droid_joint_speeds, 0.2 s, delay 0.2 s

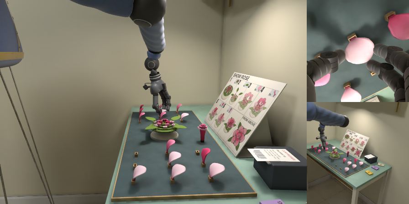R joints 74 9 -98 79 -70 -26 116, 812 130 860, 24 3 -97, 72 67 20, 40, tips 0 -32 177, 15 35 178, -15 27 177. Torso joints 865. Base. Camera 435 -926 1174, 28 93 -23, 96 -29 -2

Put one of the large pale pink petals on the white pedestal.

[0.03, -0.01, 0.03, 0.04, -0.10, -0.03, 0.14, 0.83, 0.000, 0.000, 0.000, 0.000, 0.000, 0.000, 0.000, 0.000, 0.000, 0.000, 0.000, 0.000, 0.00]
